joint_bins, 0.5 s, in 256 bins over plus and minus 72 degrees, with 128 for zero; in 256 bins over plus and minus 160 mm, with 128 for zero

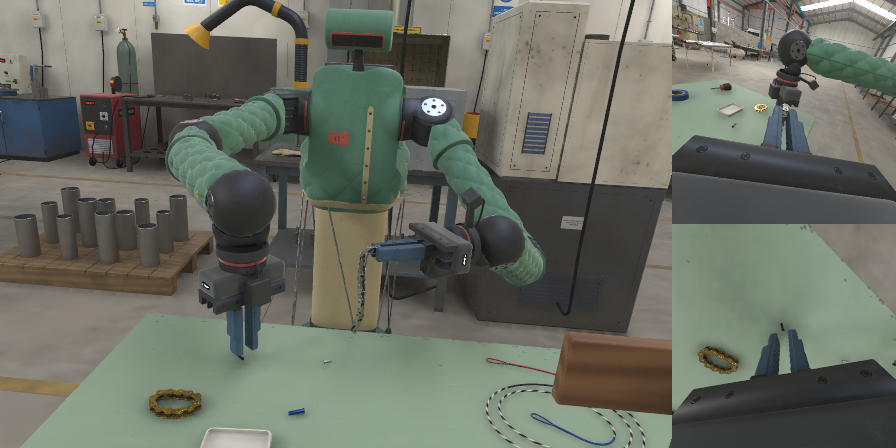R joints 86 13 -83 45 83 -91 -17, 1064 -101 31, 0 0 -100, -75 66 0, 14. L joints 50 27 -32 84 107 -44 127, 986 87 157, 42 -91 0, -91 -42 0, 8. Torso joints 572. Camera 1645 60 409, -95 -6 -31, -8 100 5

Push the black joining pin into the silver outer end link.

128 128 128 128 128 128 128 32 128 128 128 128 128 128 128 0 128
